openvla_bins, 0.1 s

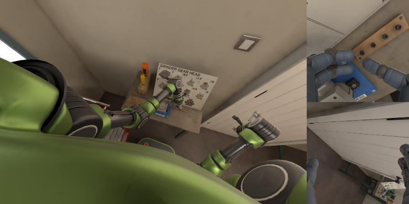R 544 119 686, 60 -18 78, 50 -68 -53, 126, tips 0 -75 146, 12 74 147, -12 74 147. L 181 26 948, 3 41 91, 48 80 -37, 12, tips 0 15 130, 12 -14 131, -12 -14 131. Base. Head 20 66. Camera 918, 0 -41 -91

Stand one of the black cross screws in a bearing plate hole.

128 128 128 128 128 128 255 128 128 128 128 128 128 128 128 128 128 130 130 128 127 128 25 128 128 128 128 128 128 128 128 128 128 128 128 128 128
